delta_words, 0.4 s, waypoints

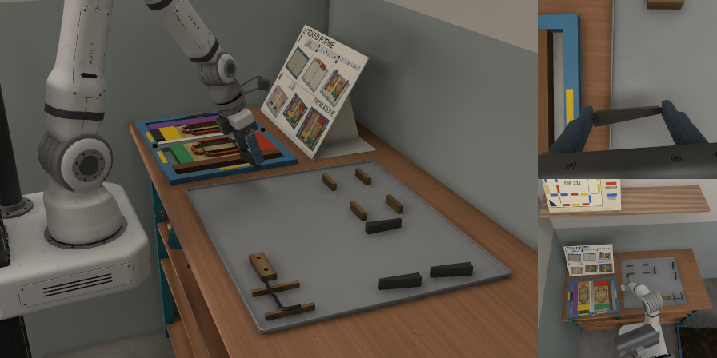R -47 596 1393, 31 94 14, 43 -1 -90, 79. Base. Camera 692, 0 43 90, 100 1 0

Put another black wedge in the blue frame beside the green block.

R left 118 away 93 cw 2 close 6
